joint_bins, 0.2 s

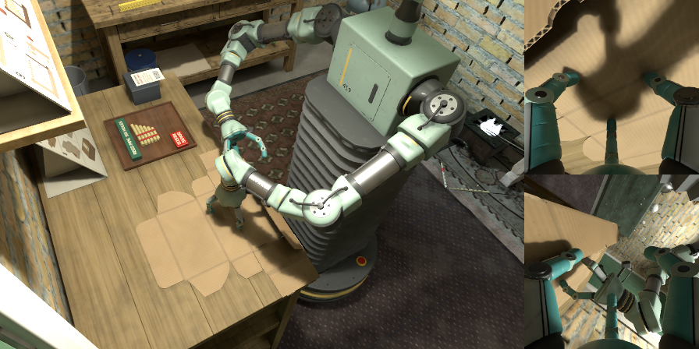R joints 36 57 -66 106 -60 47 80, 384 -108 911, 1 94 -35, 1 35 94, 99, tips 0 -54 146, 51 30 147, -51 30 147. L joints 63 7 -85 77 96 -102 10, 489 -22 817, 0 -2 -100, 2 100 -2, 103, tips 0 60 146, 52 -30 147, -51 -30 147. Torso joints 422. Base. Camera 791 547 1860, -36 -49 -79, -86 51 7

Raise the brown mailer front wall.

128 128 128 128 128 128 128 185 128 126 128 128 128 128 128 128 128 128 128 128 128 128 128 128 194 128 128 128 129 128 127 127 127 128 128 128 128 128
